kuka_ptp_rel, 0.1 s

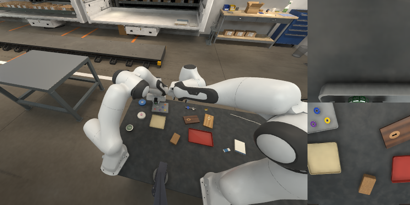R joints 36 1 3 123 0 56 39, 482 -19 295, 0 0 -100, 0 -100 0, 80. L joints 20 42 -7 104 15 51 13, 619 207 18, -30 -5 -95, 18 -98 0, 27. Camera -87 22 908, 61 18 -77, 28 -96 0

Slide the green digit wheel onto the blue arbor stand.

L: GRIP(0.0)
